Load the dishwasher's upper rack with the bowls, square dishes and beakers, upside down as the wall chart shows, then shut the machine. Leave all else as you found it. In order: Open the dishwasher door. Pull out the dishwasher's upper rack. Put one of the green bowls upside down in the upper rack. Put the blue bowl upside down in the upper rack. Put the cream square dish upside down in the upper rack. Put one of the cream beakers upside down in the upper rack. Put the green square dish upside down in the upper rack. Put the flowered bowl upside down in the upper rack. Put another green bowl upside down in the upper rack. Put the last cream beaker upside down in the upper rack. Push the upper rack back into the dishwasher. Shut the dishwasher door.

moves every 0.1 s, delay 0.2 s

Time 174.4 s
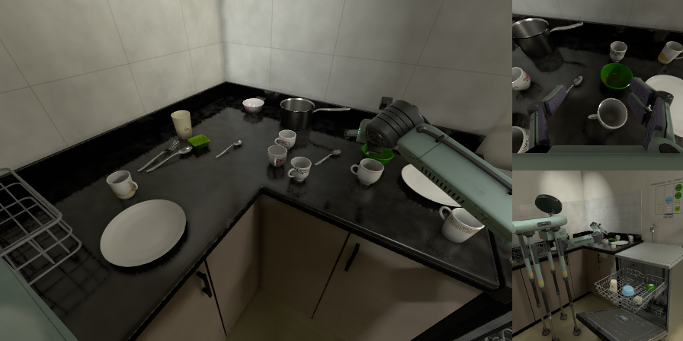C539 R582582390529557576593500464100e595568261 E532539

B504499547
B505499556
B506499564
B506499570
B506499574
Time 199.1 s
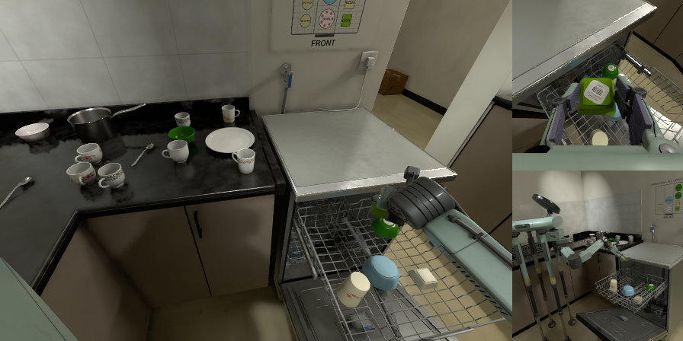C539 R594613349540569561584500445060e596588226 E532539

R541532476499517500500
R541532477500518500500
R541532476500518500500
R540532476500517500500
R541532476500517500500
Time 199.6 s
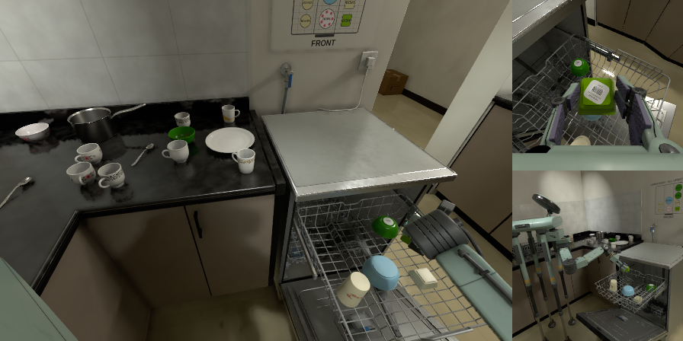C539 R616629335556569545562501421060e593597218 E532539

R540531477500518499500
R539531477499518499500
R538532478499517500500
R534533480500515500500
R528536484500512500500
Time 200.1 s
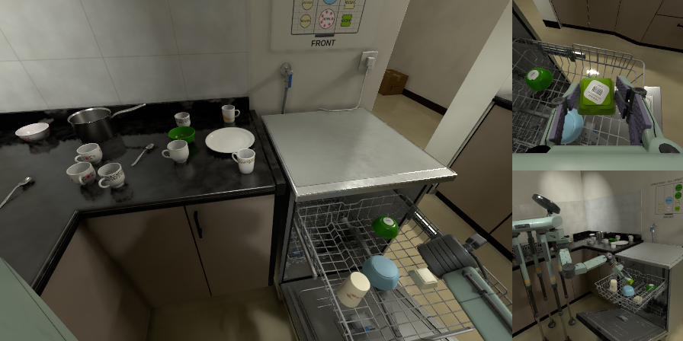C539 R639648321568570522531500405060e591605218 E532539

R519540489500508500500
R511545493500505500500
R504545497
R501543500
R500537501
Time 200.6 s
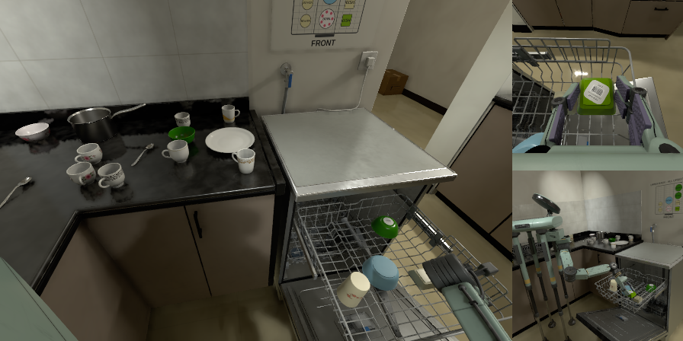C539 R649670316571570512517500402060e588615220 E532539

R499531501
R499524500
R499518500
R500512500
R500508500
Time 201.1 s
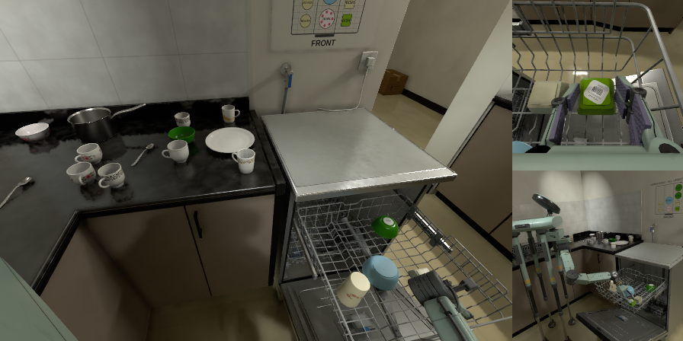C539 R649684316571570513518500402060e585622223 E532539

R500504500
hold
hold
Re506492501
Re513479503
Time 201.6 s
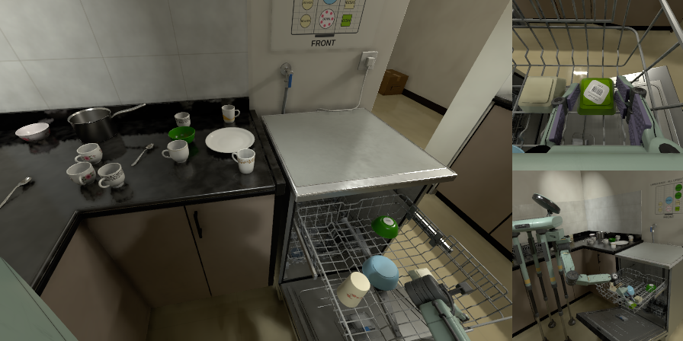C539 R649687316571569513518500402060e584623223 E532539

Re517470506
Re516467509
Re515467511
Re514466513
Re511471513
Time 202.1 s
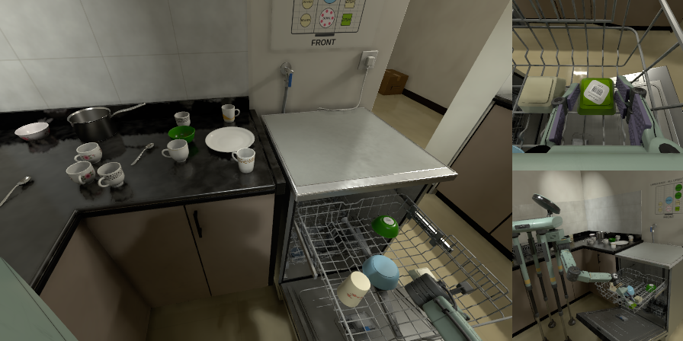C539 R649687316571569513518500402060e592608227 E532539

hold
hold
R500500500500500500514
hold
hold
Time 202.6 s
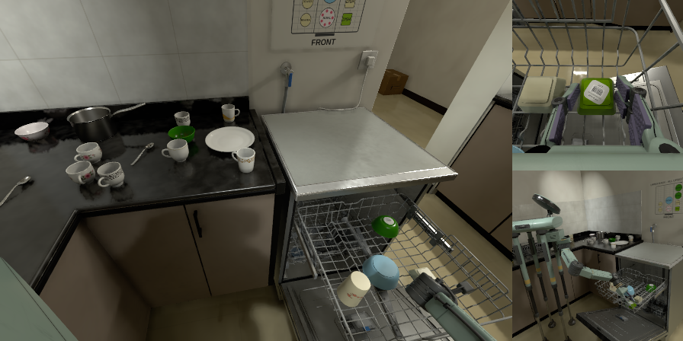C539 R649686316571570513518500402063e595600230 E532539

hold
hold
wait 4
R499499500
R499497500
R498492500
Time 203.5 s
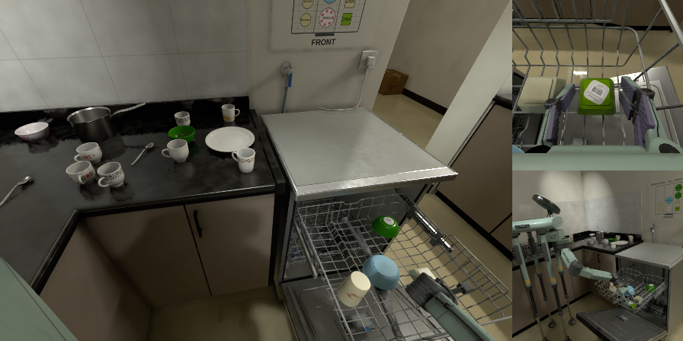C539 R648686316571570513518500402074e595600230 E532539

R496485499e502488497
R495475499
R495466499
R498458500
R501452500500500500526
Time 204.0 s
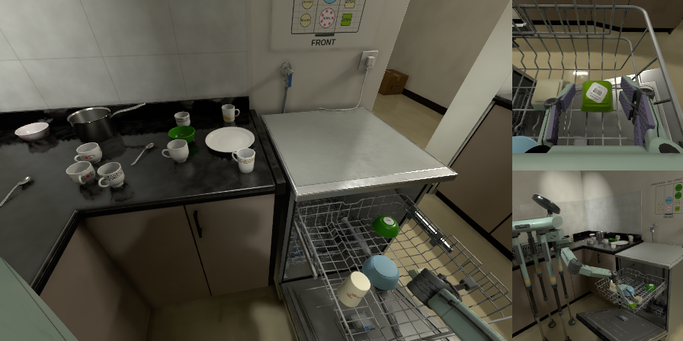C539 R646676316571569513518500402074e596594227 E532539

R501451504500499500500
R497451509500497500500
R488457516500494499500
R478465523501491499500
R469471529501488499500
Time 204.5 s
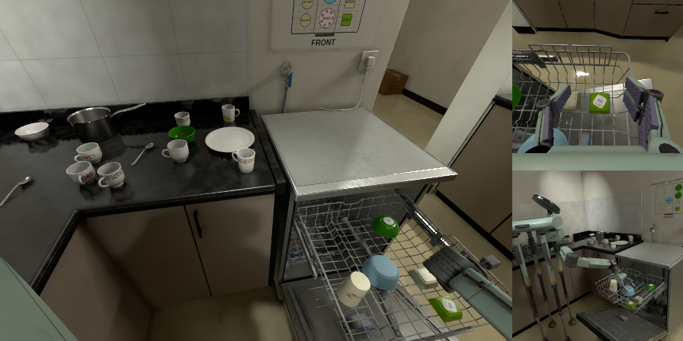C539 R644651319571569516522500403095e596579224 E532539

R464472532501487498500e501481510
R461474532501486498500
R460474532501485499500
R459474532501485499500
R459474531501485499500
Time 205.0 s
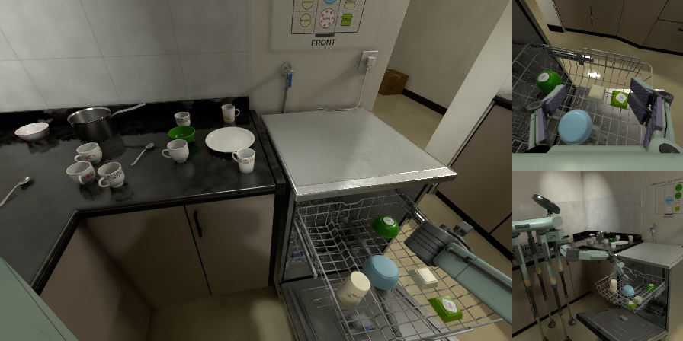C539 R625636336566567534545501411100e597570229 E532539

R457473531501484498500
R458472530501484498500
R458471530501484499500
R459473529501485499500
R458473529502484499500
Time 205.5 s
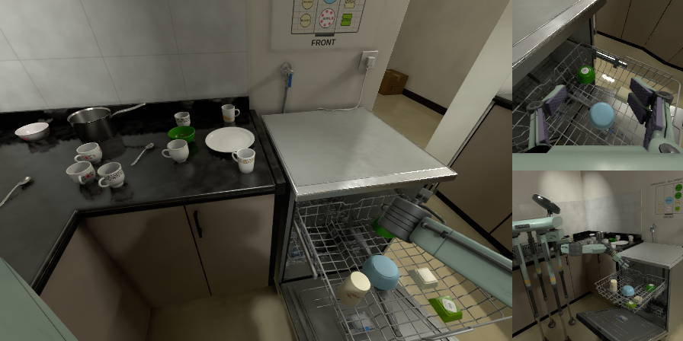C539 R601620353554564554570500429100e596562236 E532539

R458473529502484499500
R458472529502484499500e496483517
R459472528502485499500
R458472527502484499500
R457472527502484499500
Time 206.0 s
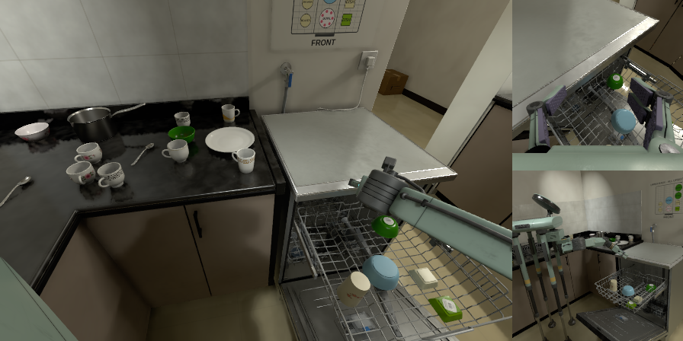C539 R581607367540561568586500449100e595554245 E532539

R459473526502485499500
R462476523501487500500e499502518
R470481517501489500500e501510515
R480488511501492500500e501508510
R489493506
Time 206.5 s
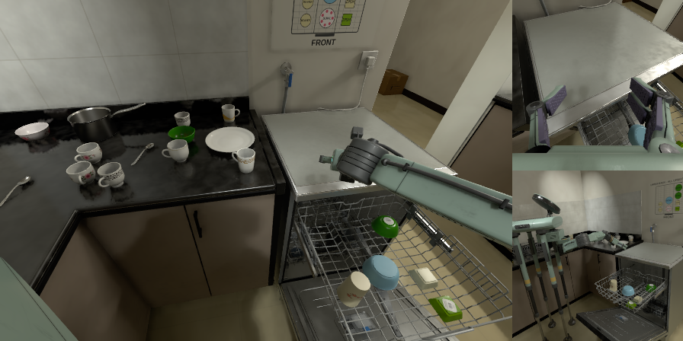C539 R560594380522559577596500472100e593552255 E532539

R495497503501498500500
hold
hold
hold
R500500500 B503502506
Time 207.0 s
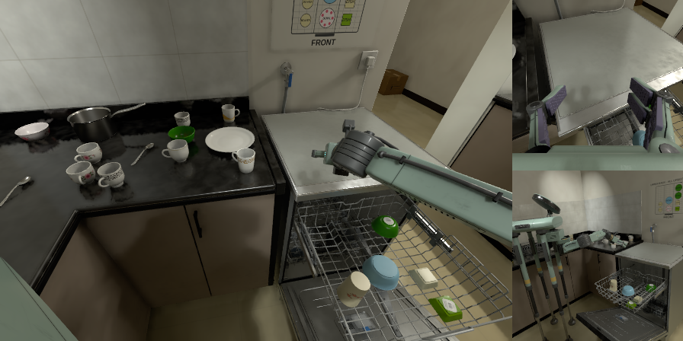C539 R557592381519559579597500477100e593553256 E532539

B510508519
B520516537
B528524552
B532527560
B532527560
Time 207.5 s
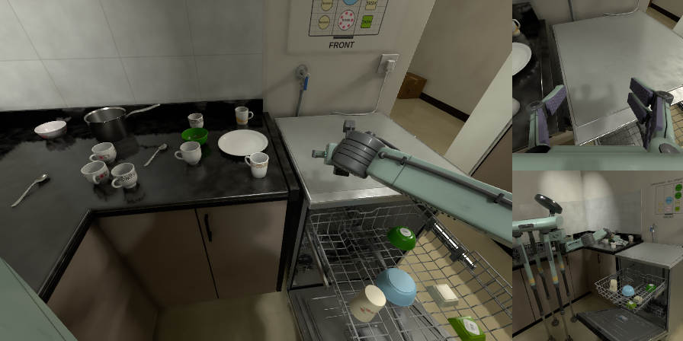C539 R557592381519559579597500477100e595553251 E532539

B529524554
B521518540
B511509522
B505503510
B509502515
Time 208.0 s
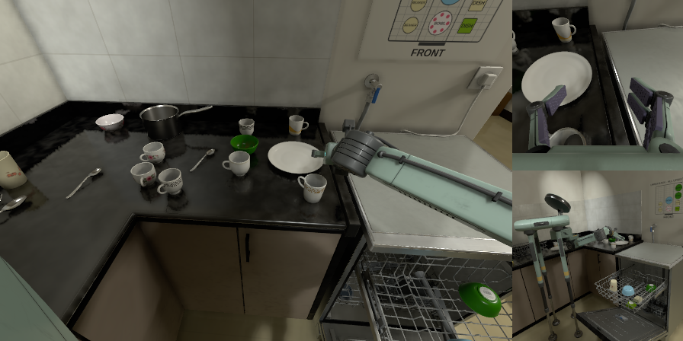C539 R557592381519559579597500476100e593552256 E532539

B520506532
B531511549
B538514560
B541515564
B541515564
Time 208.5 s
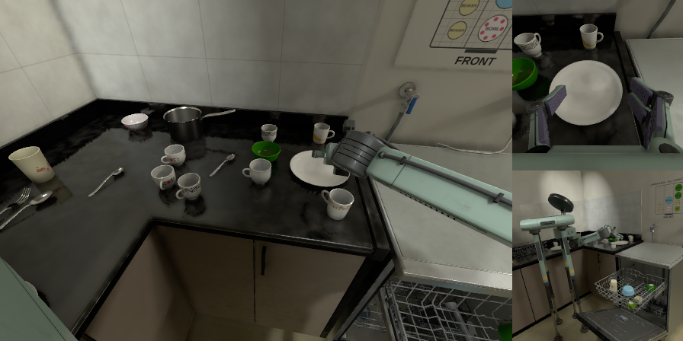C539 R557592381519559579597500477100e593553256 E532539

B536513557
B528510545
B517506528
B508502513
B508500512
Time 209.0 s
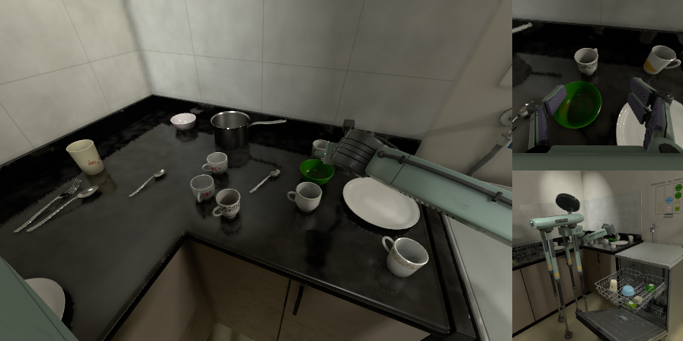C539 R557592381519559579597500476100e593552255 E532539

B517499525
B529500543
B539500556
B544500562
B545500565
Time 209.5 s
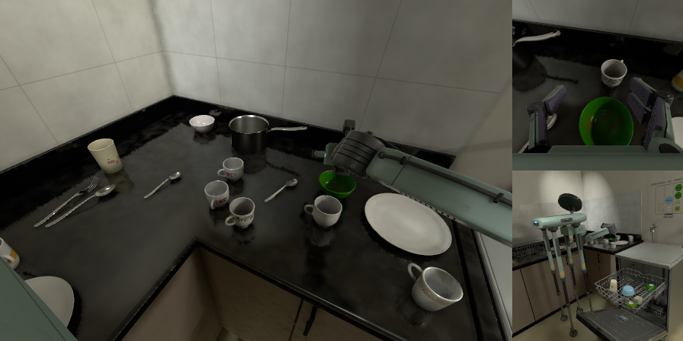C539 R557592381519558579597500477100e593553252 E532539

B540500559
B533500549
B523500534
B511500516
hold
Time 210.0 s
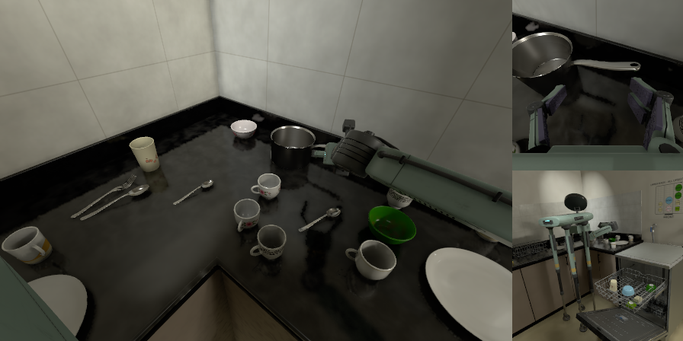C539 R557592381519559579597500476100e593553256 E532539

hold
hold
hold
hold
hold
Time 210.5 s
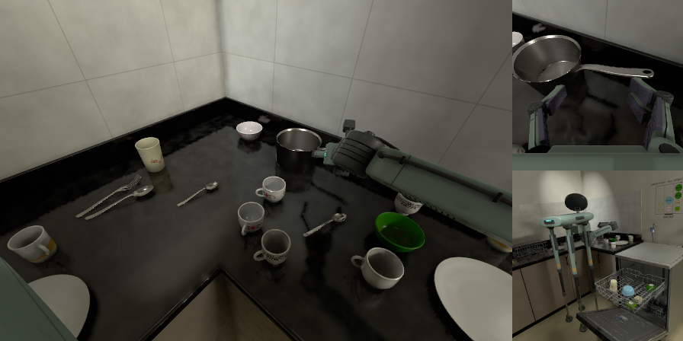C539 R557592381519559579597500476100e593553256 E532539

R496498505500499500520
R492496512501498500500
R485492521502496500500
R478489528503494499500
R471487535504492499500
R467488539504492499500
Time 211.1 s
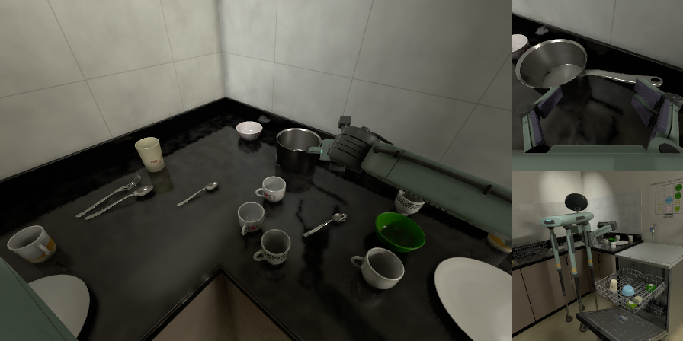C539 R553590388516557581598500481119e592553264 E532539

R464490541504491500500
R463493540504491500500e485503538
R463496539504492500500e483505538
R462498539504492500500e481507538
R460499539504492500500e479510538
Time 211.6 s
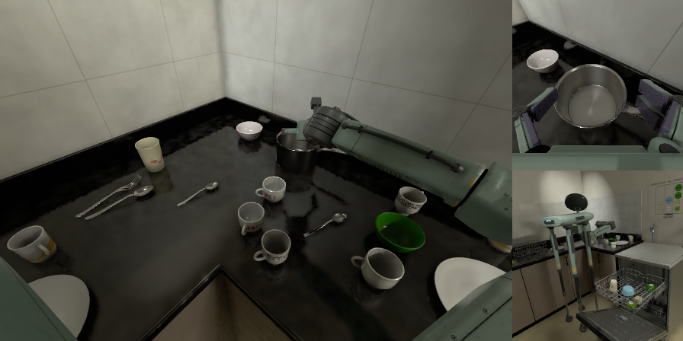C539 R533585410502551586600500497120e584554284 E532539

R459501537505492500500e478510536
R458505536504493500500
R460508534504493500500
R460515532504493501500
R463521529503494501500
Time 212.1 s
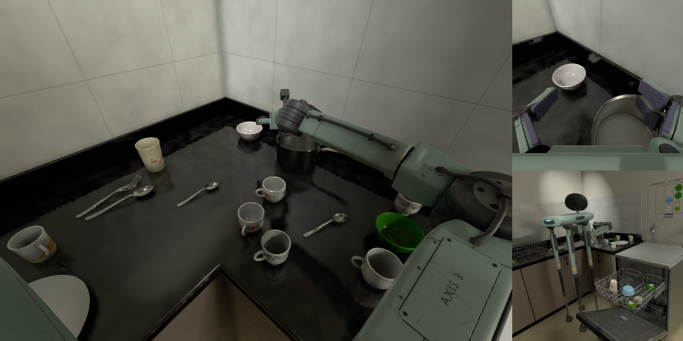C539 R514586428492546588600500510120e572560304 E532539

R467524525503495500500
R472524520503495500500
R480519513
R488513508501498501500
R494506504
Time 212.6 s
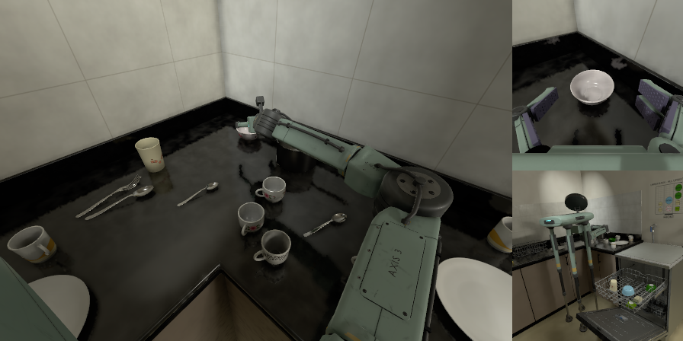C539 R496597442482542589598500520120e561570315 E532539

hold
hold
hold
R500504503
R499510507
R498517513
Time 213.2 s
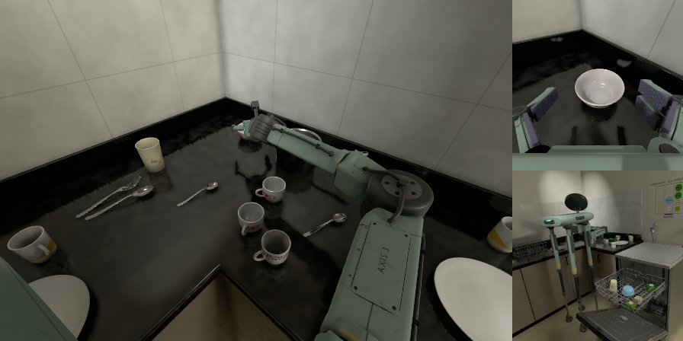C539 R494599444481541589598500521120e560572317 E532539

R498520518
R498521521
R497517521
R496511519
R497506516500500500481
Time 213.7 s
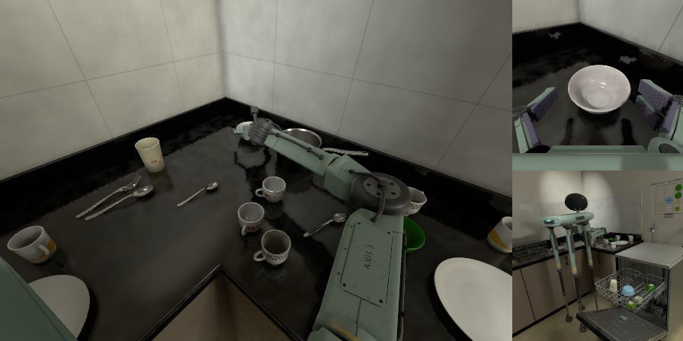C539 R493609453481541589598500521120e552577322 E532539

R498503511
R499501506
hold
hold
hold
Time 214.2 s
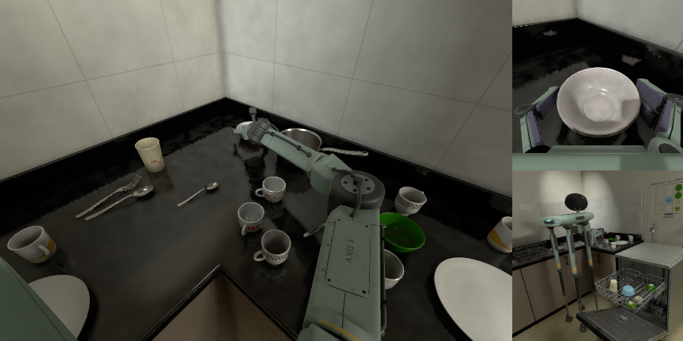C539 R491611458481541589598500521106e547578325 E532539

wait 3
R500499500
R500497500
R500491500
R500485500
R500479500
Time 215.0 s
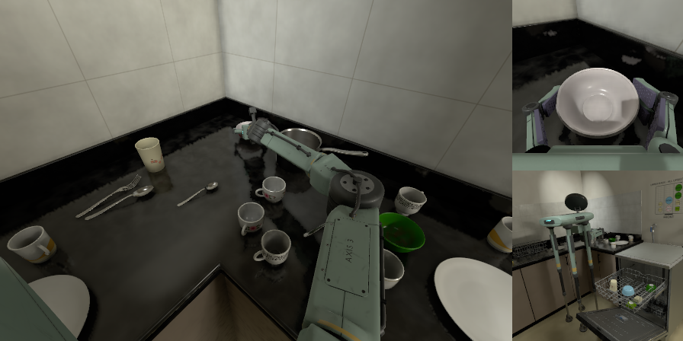C539 R491609458481541589598500521105e547577324 E532539

R500476500
R500478500
R500485500
R500492500
hold
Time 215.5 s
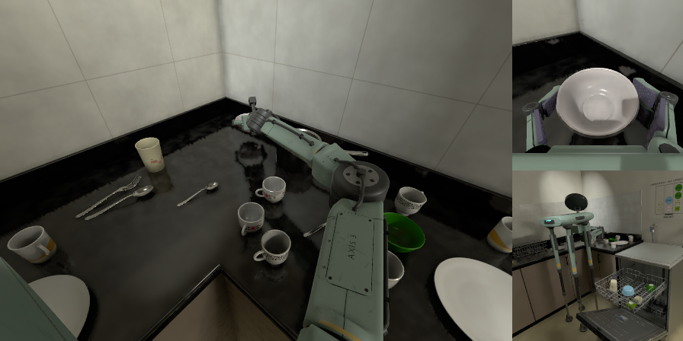C539 R491599458481541589598500521105e547571324 E532539

hold
R504495496501501500500
R508490490
R515481481500502500500
R521476473499503500500e528481481
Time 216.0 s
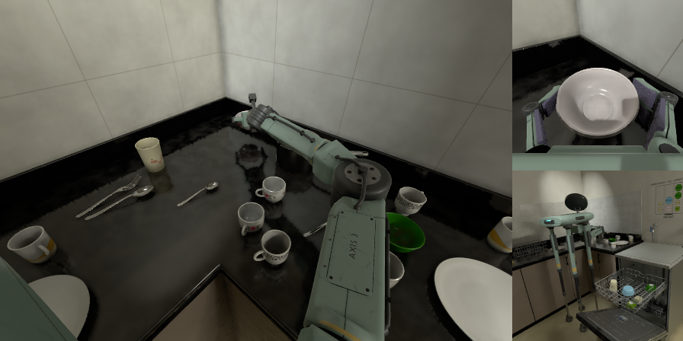C539 R493596456482540590598500520105e549570323 E532539

R526474465499504500500e534477474
R529475459500504500500
R531480454500505500500
R531487453499505500500
R531493451499506500500
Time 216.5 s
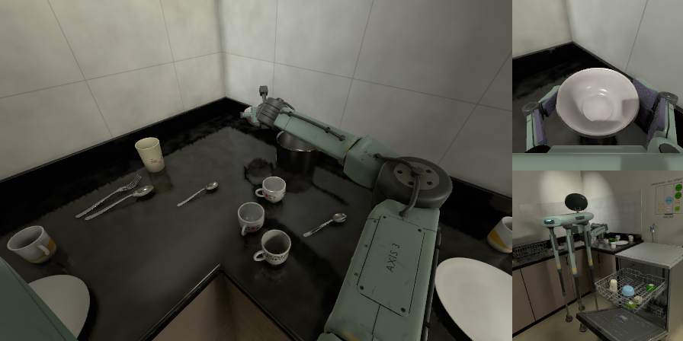C539 R505585440487540591599500514105e567561309 E532539

R530497450499506500500
R526499453500505500500
R523500457500505500500
R517501468499504500500
R510500480499502500500
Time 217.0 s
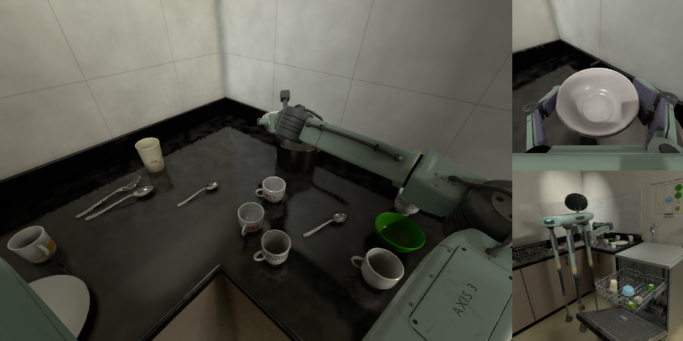C539 R520582414497540592600500504105e583558289 E532539

R505500490
Re500496497
hold
hold
hold
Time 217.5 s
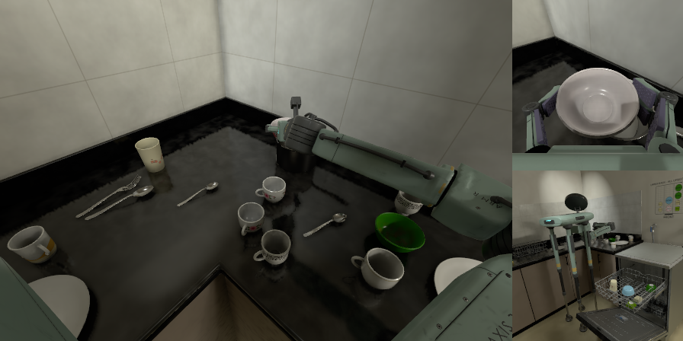C539 R524581407499541591600500501105e585557284 E532539

hold
B497500496
B491500485
B482499470
B473499454
B466499443
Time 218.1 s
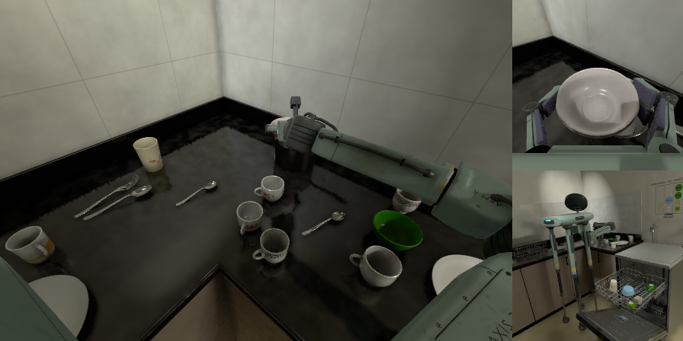C539 R524582407499541591600500501105e586556281 E532539

B460500434
B459500432
B459500432
R500501500500501500500 B462500436
B467500445
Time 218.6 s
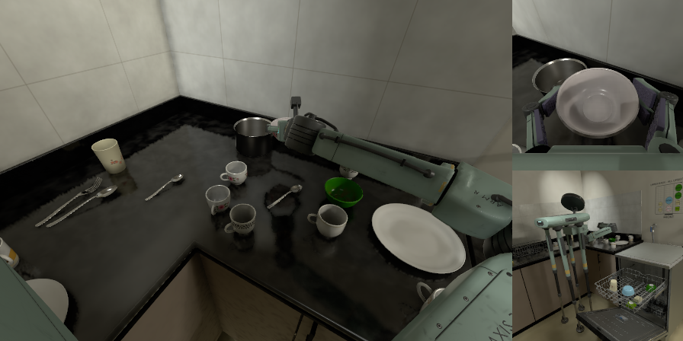C539 R524582407499541591600500501105e586557279 E532539

R499501501 B474500456
B483499471
B493499487
B496498491
B491495481
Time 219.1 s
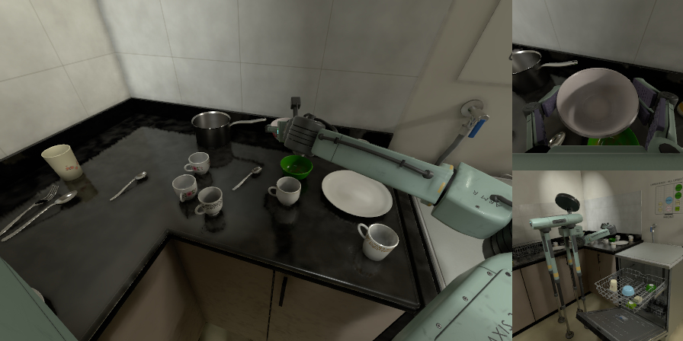C539 R524581407500541591600500500105e585557284 E532539

B481491464
B473487450
B467484439
B463483433
B462483431
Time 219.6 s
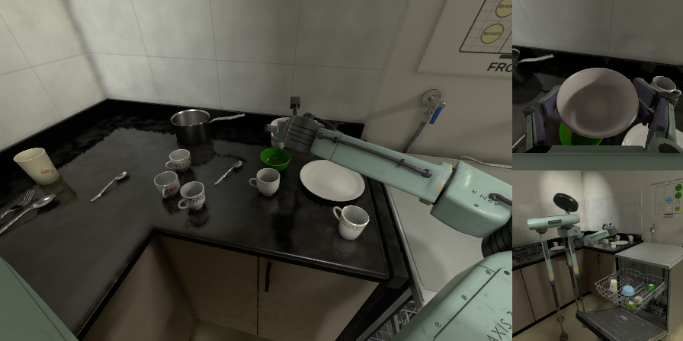C539 R524582407500541591600500500105e587557279 E532539

B463483432
B467485438
B472487446
B479490460
B487494475
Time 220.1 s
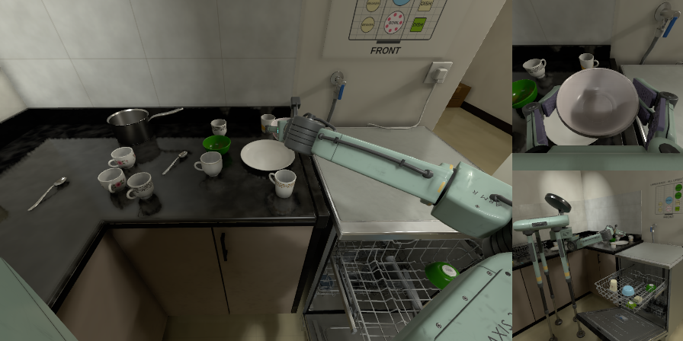C539 R524582407500541591600500500105e586557281 E532539

hold
hold
hold
hold
hold
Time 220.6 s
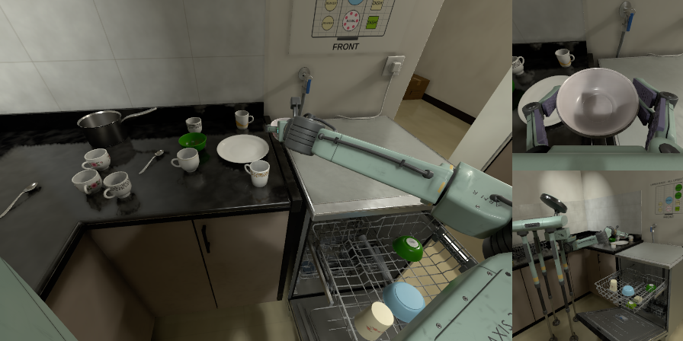C539 R524582407500541591600500500105e585557284 E532539

hold
R500500500500500501500
R503501498501502505500
R507503496502504510500
R513505493503507519500
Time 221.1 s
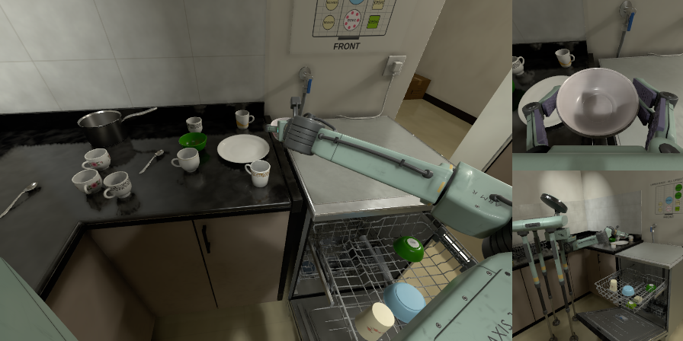C539 R525582406500540592600505498105e586558284 E532539

R518507489504509528500
R522509487504511534500
R523510486505512538500
R524511485505512540500
R524511485505511541500
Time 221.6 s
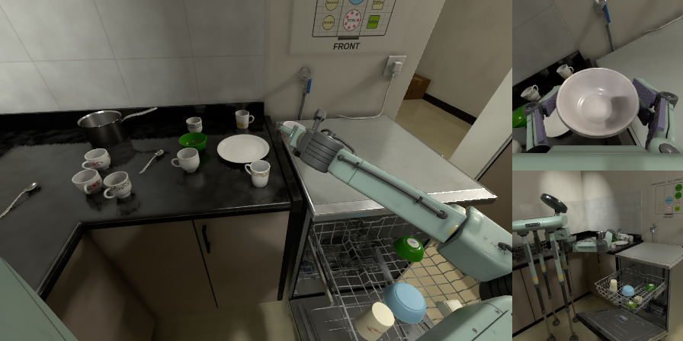C539 R535586400496532595579559483105e592583275 E532539

R523510485504510540500
R523510485503509541500
R522509485503508541500
R522508485503507542500
R521507485503506542500
